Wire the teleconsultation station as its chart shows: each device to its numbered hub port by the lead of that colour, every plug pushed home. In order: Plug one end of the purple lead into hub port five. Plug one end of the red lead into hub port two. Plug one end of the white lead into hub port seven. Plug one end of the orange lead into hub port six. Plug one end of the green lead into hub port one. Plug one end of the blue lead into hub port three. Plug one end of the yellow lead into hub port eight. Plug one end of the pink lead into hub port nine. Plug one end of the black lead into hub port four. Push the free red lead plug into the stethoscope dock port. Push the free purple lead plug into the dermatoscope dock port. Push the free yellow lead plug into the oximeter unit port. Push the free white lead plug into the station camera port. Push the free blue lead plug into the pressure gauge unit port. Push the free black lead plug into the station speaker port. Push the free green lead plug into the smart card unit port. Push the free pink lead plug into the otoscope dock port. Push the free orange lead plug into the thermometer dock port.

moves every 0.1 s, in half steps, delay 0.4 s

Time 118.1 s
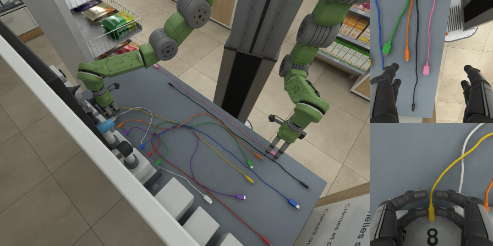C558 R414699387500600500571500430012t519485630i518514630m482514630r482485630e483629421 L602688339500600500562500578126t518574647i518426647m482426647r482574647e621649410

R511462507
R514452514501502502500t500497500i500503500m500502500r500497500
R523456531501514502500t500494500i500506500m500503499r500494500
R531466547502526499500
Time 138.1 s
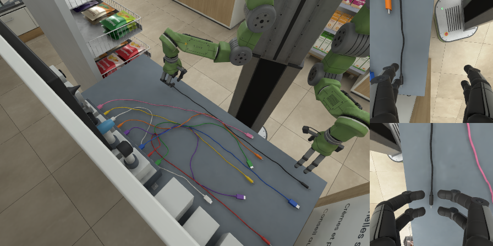C558 R490694431500600500433500426021t518481631i518519630m482519631r482480630e566645431 L631688326500600500562500578126t518574647i518426647m482426647r482574647e649649397

R502514499500502500500
R503528497502504499500
R503538497
R502542499501502502500t500503500i500498500m500497500r500503500
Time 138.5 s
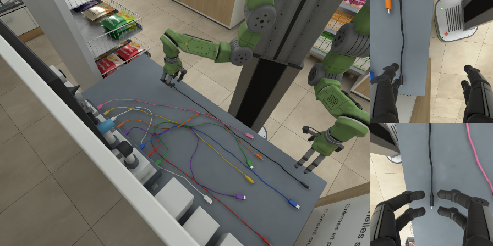C558 R490695431500600499431500427021t518481631i518519630m482519631r482480630e566645431 L631688326500600500562500578126t518574647i518426647m482426647r482574647e649649397

R503538500t500505500i500495500m500495500r500505500
R501528502m500495500
R501514502t500503500i500495500m500495500r500505500
Rt500503500i500495500m500495500r500505500
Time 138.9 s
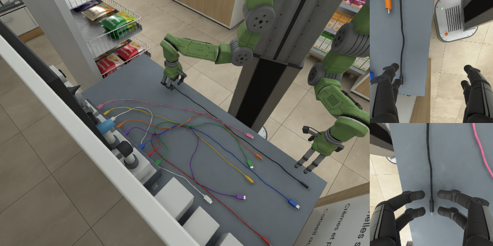C558 R490701431501600500430501429021t518481631i518519630m482519631r482481630e566646431 L631688326500600500562500578126t518574647i518426647m482426647r482574647e649649397

R503504500i500496500m500495500r500505500
Rt500503500i500496500m500495500r500505500
Rt500503500i500496500m500501500r500499500
Rt500503500i500496500m500501500r500499500
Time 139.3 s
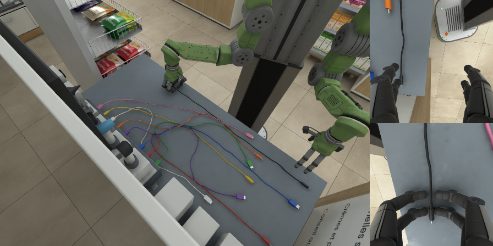C558 R490706431500600501430500429011t518487630i518513630m482513630r482486630e567646431 L631688326500600500562500578126t518574647i518426647m482426647r482574647e649649397

R501504502499500498500t500504500i500496500
Ri500496500
Rt500504500i500495500
Rt500504500i500498500
